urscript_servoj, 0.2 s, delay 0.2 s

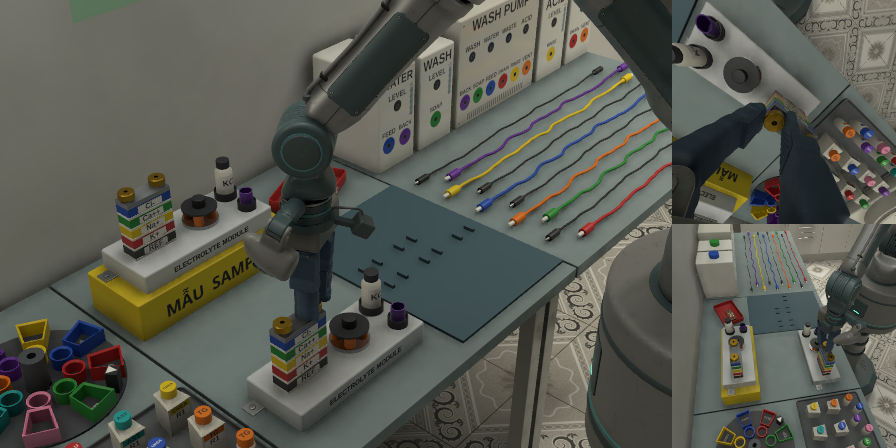R joints -23 34 106 5 39 15, 521 222 145, 0 6 -100, -8 99 6, 24. Torso joints 264. Base. Camera 47 1115 943, 36 -75 -55, -91 -42 -2
servoj([-0.4018, 0.5892, 1.8506, 0.0838, 0.6791, 0.2539])
rq_move(188)
set_torso([0.264])
set_base([0.000, 0.000, 0.0000])

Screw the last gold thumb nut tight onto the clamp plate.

servoj([-0.4027, 0.5898, 1.8510, 0.0711, 0.6646, 0.5233])
rq_move(222)
set_base([0.000, 0.000, -0.0003])
